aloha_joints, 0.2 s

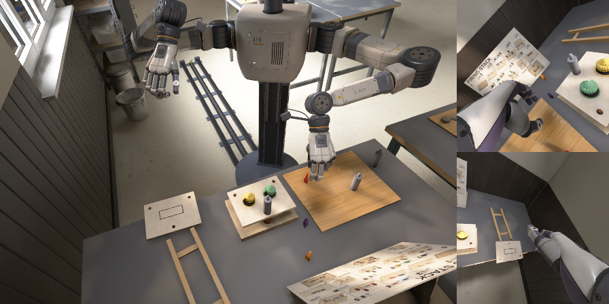R joints 97 49 -61 108 71 -104 57, 540 -230 442, 0 0 -100, 99 -11 0, 0, tips 65 95 80, 23 81 105, 5 84 111, -13 79 106, -32 69 91. L joints 94 53 -103 117 49 -76 89, 554 223 189, 1 0 -100, -96 -28 -1, 38, tips 15 -21 124, 24 -73 125, 6 -74 125, -10 -40 66, -21 -39 60. Torso joints 708. Base. Camera 1163 163 878, -66 -25 -71, -27 96 -8
[1.638, 0.917, -1.799, 2.040, 0.857, -1.331, 1.548, 0.39, 0.015, -0.021, 0.124, 0.024, -0.073, 0.125, 0.006, -0.074, 0.125, -0.010, -0.040, 0.066, -0.021, -0.039, 0.060, 1.695, 0.857, -1.058, 1.886, 1.241, -1.822, 0.992, 0.00, 0.065, 0.095, 0.080, 0.023, 0.081, 0.105, 0.005, 0.084, 0.111, -0.013, 0.079, 0.106, -0.032, 0.069, 0.091, 0.708, 0.000, 0.000, 0.000]

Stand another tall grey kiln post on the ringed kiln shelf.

[1.646, 1.123, -1.847, 2.170, 0.824, -1.212, 1.405, 0.40, 0.015, -0.021, 0.124, 0.024, -0.073, 0.125, 0.006, -0.074, 0.125, -0.010, -0.040, 0.066, -0.021, -0.039, 0.060, 1.691, 0.861, -1.059, 1.891, 1.239, -1.819, 0.993, 0.00, 0.064, 0.096, 0.080, 0.024, 0.081, 0.105, 0.005, 0.084, 0.111, -0.014, 0.078, 0.106, -0.031, 0.069, 0.091, 0.710, 0.000, 0.000, 0.000]
